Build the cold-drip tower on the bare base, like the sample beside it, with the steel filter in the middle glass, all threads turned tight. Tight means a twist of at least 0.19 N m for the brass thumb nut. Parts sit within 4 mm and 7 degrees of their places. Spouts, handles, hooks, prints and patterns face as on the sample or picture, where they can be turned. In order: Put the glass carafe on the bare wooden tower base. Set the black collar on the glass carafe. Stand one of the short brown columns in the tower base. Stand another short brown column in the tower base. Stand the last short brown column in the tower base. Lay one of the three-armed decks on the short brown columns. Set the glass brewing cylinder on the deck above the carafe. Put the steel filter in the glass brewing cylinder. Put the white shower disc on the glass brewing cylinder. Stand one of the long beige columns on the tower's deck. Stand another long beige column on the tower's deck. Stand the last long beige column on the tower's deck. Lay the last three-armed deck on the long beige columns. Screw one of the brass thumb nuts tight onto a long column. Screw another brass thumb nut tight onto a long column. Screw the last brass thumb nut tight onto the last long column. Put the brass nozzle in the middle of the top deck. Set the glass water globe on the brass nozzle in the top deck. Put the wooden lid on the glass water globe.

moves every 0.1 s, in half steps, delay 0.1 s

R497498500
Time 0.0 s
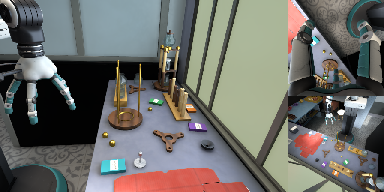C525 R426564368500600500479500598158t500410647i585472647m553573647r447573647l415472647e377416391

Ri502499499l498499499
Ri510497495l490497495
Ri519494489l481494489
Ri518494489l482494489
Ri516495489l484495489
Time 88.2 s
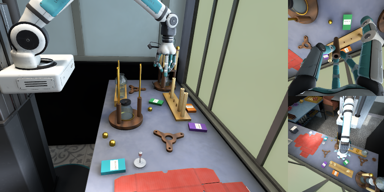C525 R529562480501600501597499525017t500483647i591470644m510514647r491513647l408470644e445454442

R401426468499492501500
R402426469499492501500
R401426471500492503500
R401426468500492503500
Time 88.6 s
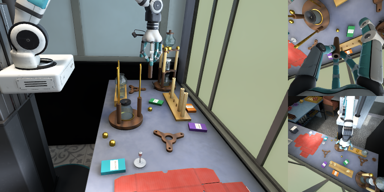C525 R508547473501600501595499530017t500483647i590471644m510514647r490513647l410471645e424441433

R402426469499494501500
R402426469499494501500
R402426469500494503500
R409430471500494503500
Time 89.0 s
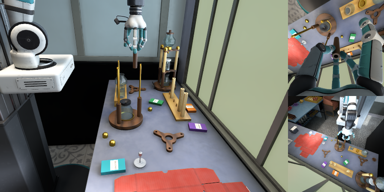C525 R487532467501600500594499535017t500483647i590471644m510514647r490513647l410471645e401435423

R421438475
R436450480499498501500
R453464483500498503500
R472486490
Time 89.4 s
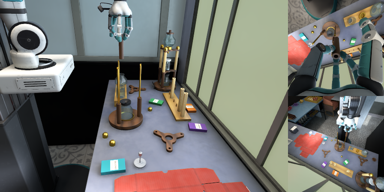C525 R473522463501600500593499537017t500483647i590471644m510514647r490513647l410471645e388434416

R486504494
R497508497500500500500
hold
hold
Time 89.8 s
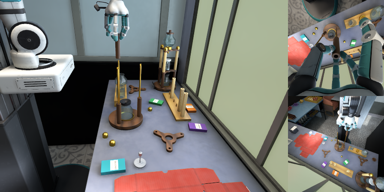C525 R471523463500600500593500537017t500483647i590471644m510514647r490513647l410471645e385435414

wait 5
R501500499
R500504500499500499500
R499506501496500498500
R499506501496500498500
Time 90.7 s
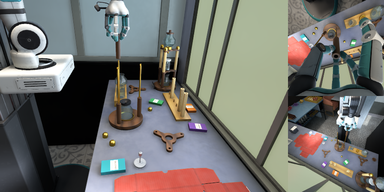C525 R471523463501600499593500537017t500483647i590471644m510514647r490513647l410471645e385435414

R500504500
R500506497
R500508497
R500508497
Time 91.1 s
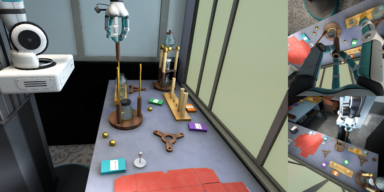C525 R471525463501600498593500537017t500483647i590471644m510514647r490513647l410471645e386435415

R500508497
R500508497
hold
R499502499
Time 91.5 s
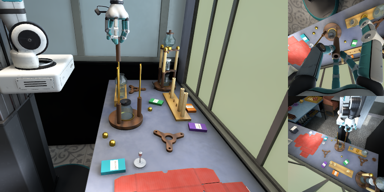C525 R471527463501600498593500537017t500483647i590471644m510514647r490513647l410471645e386435415

hold
hold
hold
R500510497i499500501r503493496
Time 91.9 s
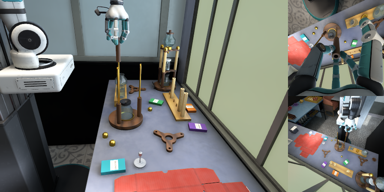C525 R471527464501600498593500537017t500483647i590471644m510514647r490513647l410471645e386435415

R500524497
R500542497499500499500
R499554496494500497500m497496498
R499564499486498491500
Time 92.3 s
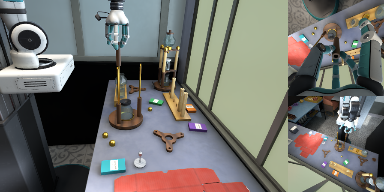C525 R471535463502600496593500537017t500483647i589471645m510514647r490513647l410471645e389434417

R499568501477498486500
R497566503471500483500
R497562503468500480500
R496558501468500480500
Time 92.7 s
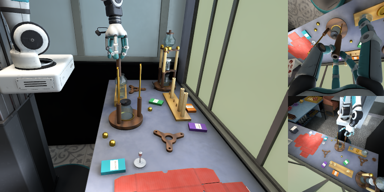C525 R471550464513596476592497538017t500483647i589471645m510514647r490513647l410471645e397434423

R496556501468500480500
R497558500467500481500
R497560500467500481500
R497560500470500481500r505494496
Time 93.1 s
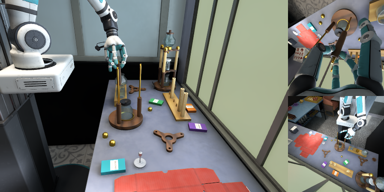C525 R471562464526585454592493540018t500483647i589471645m510514647r489513648l410471645e408437437

R497560500473500482500
R499556499477500486500
R499550499483500491500
R497554497492500494500r506492495
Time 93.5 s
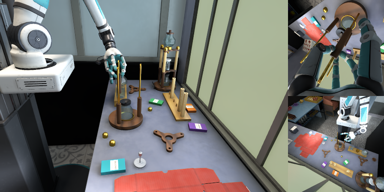C525 R471574464534573440591491541019t500483647i589471645m511514647r489514648l410471645e417444453

R499562496
R499572496
R499578496
R499574496
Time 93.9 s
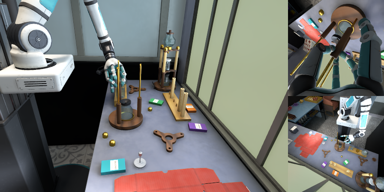C525 R471589464535571439591490541019t500483647i589471645m511514647r489515648l410471645e424453464

R499562496
R499546496
R499530496
R499516496
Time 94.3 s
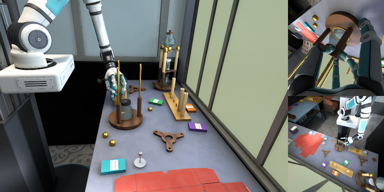C525 R471600464535571440591490541019t500483647i589471645m511514647r489515648l410471645e428460471

hold
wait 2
R499496496t500504499m498498499r503496498
Rt500499500m500499500r500499500
R500494494m500501500r500501500
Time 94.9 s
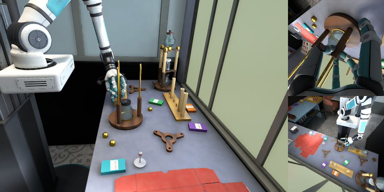C525 R471600464535572440591490541020t500483647i589471645m511515647r489515648l410471645e428460471

Rm500501500r499501500
R499494496t500500499
R499492499t500499499m500501499r499501499
R499482499t500495499i502500499m503503499r497504499l499500499
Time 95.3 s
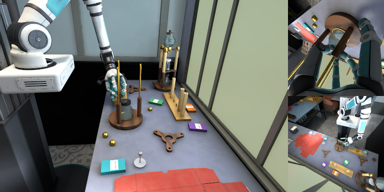C525 R471600464535572440591490541023t500482647i589471645m512517648r488516648l410471645e428460471

R499472499t500494500i512496493m504504499l488496493
R499464499t500496500i516495490m502503500l484495491
R499464499i516495490m500501500l484495490
R499476499i512496492l488496491
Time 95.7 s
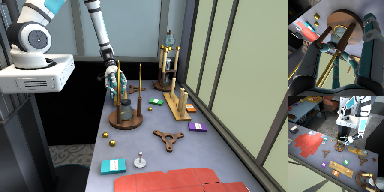C525 R471593464535572440591490541032t500476646i602467637m515520647r486520647l395466636e425455467

R499490499i509497493r500500499l495498495
Ri506498495
Rl496499497
R500496497t500498500i502499498m501502500r499502500l497499498
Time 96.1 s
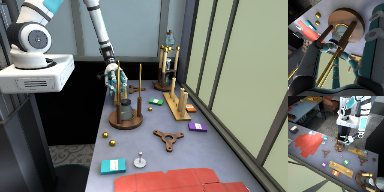C525 R471592464535572440591490541031t500476646i611464631m514519646r486519646l394465635e425454466

R500482497t500494500m503504500r497504500
R499464499t500491500m505507500r495507500l496499497
R497438497t500489500i501500499m507509500r493509500l496499496
R497416497t500489500m507510500r493510500
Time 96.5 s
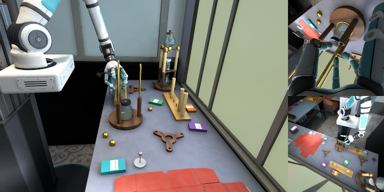C525 R471587464535572440591490541043t500469646i611464631m517524646r483524646l389464631e423452464

R499392499t500489500m508510500r493510500l497499497
R500378497500502500500t500489500i502499498m507510500r493510500l498499498
R505372493504508496500t500489500m507510500r493510500
R511376488510514493500t500491500m505507500r494507500l497499497
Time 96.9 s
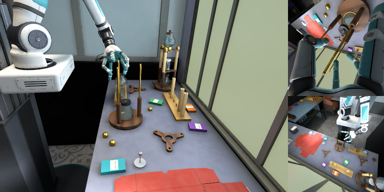C525 R471560464535572440591489539075t500454646i612463630m526537646r474537646l389464631e411439444

R527394476516518491500t500495500i501500499
R544416463518522490500m502502500r498502500
R565446447520526487500
R583472433523532484500i502500498
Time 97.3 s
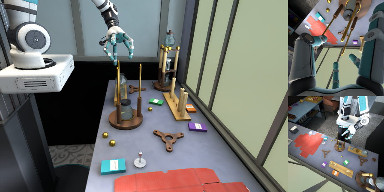C525 R480542456531578446595478522085t500449646i611464631m530541646r470541646l389464631e403435429

R595496423528538483500
R601510417531542483500
R602516416532546485500i503499497
R603516418533550483500
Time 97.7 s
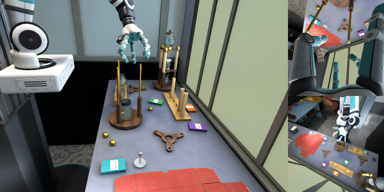C525 R500543440525586455593466486085t500449646i611464631m530541646r470541646l389464631e409436427

R602518416533552483500
R602520416533554486500i502499498
R601526417532556490500
R596538421530558492500
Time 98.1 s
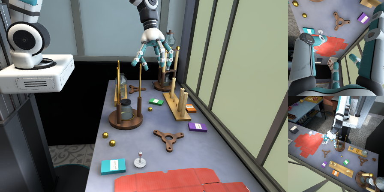C525 R519547425518593467578466448085t500449646i612464630m530541646r470541646l389464630e419438426

R581560432527556491500
R562580447524554494500
R540604464524554497500
R522620480524554500500
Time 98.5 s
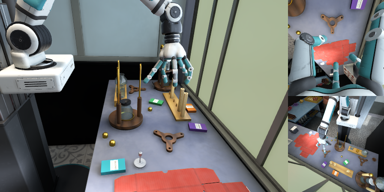C525 R536564412510598481544479413085t500449646i613463629m530541646r470541646l389464630e443449421

R508628490521552500500
R500630497520550501500
R497628497517544504500
R499624499514538504500
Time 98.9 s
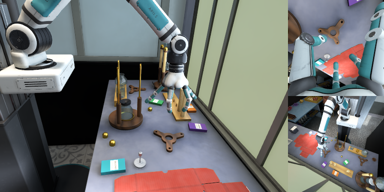C525 R537589411504600492513492401085t500449646i613463629m530541646r470541646l389464630e455459418

R499608499511532503500
R496588498510524502500
R497562500506514500500
R499540499503506500500
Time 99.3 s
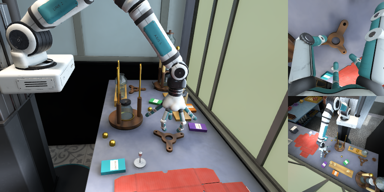C525 R537612411500600500491500400085t500449646i613463629m530541646r470541646l389464630e468474415

R497518500500502500500
R497506500
hold
hold
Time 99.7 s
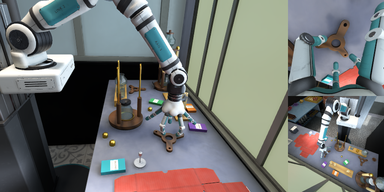C525 R537615411500600500490500401085t500449646i613463629m530541646r470541646l389464630e469476415

hold
hold
R499496501
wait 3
R497508500
R497520500
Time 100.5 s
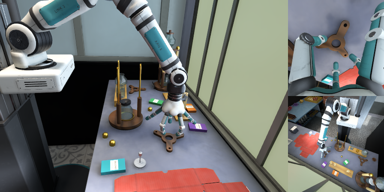C525 R537615411500600500490500401085t500449646i613463629m530541646r470541646l389464630e469476415

R499532499
R499538499
R499542499501500499500
R499540499
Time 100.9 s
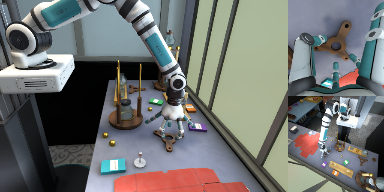C525 R537621411500600500490500401085t500449646i613463629m530541646r470541646l389464630e471480415

R497532500
R497522500
hold
R499502499
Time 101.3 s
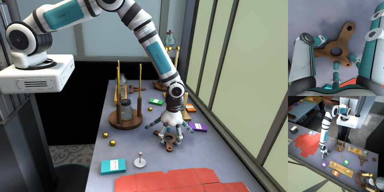C525 R537628411500600500490500401085t500449646i613463629m530541646r470541646l389464630e474485415

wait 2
Rt500502500m499499500r501499500l499500499
R497500500t500505500m497496500r503496500
hold
Rt500505500m497496500r503496500
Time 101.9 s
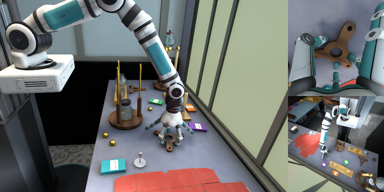C525 R537629411500600500490500401080t500452647i613463629m529539646r471539646l389464631e474486415

Rt500505500m497496500r503496500
Rt500505500m497496500r503496500
Rt500505500m497496500r503496500
Rt500502500m497496500r503496500
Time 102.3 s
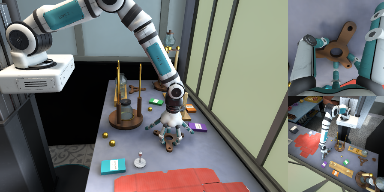C525 R537629411500600500490500401068t500458647i613463629m525535647r475534647l390464632e474486415

Rt500501500m499500500r501500500
Rt500504499i499500501m498498499r502498499
R500496500t500508497i496501503m496495498r503496498l501500501
R499482499t500510497i493502506m495493498r505494498l504501504
R499464499l507502505
R499436499i494502505m495493498r505493498l507502506
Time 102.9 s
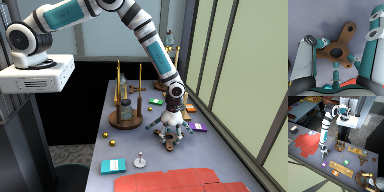C525 R537626411500600500490500401067t500460646i608465634m525534646r475534646l394465635e473483415

R500412500i494502505l506502505
R499390501i494502505l506502504
R500376500i494502504r505494498
R499368499i494502504l502501501
